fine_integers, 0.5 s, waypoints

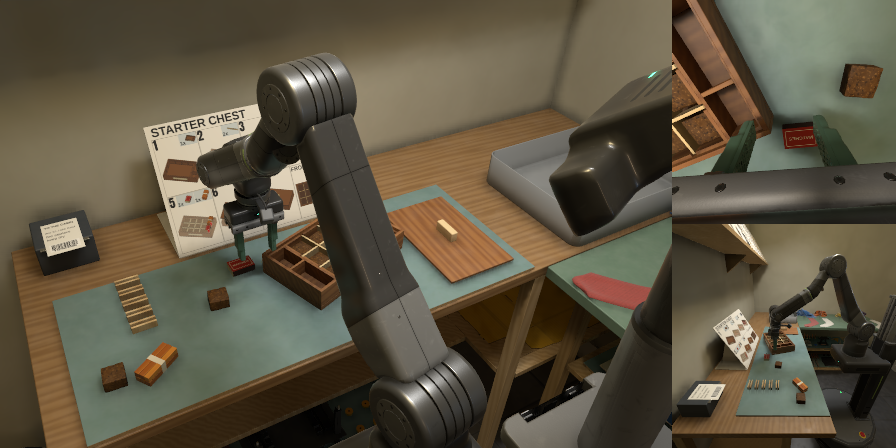R 610 24 939, 0 -1 -100, 0 100 -1, 58. Base. Camera -312 363 1741, 69 -40 -60, -48 -88 2
61047,2359,93874,-70,31388,-137,5796,0,0,0

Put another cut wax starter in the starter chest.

58539,12638,92317,2466,31320,-40,5796,-4,0,0
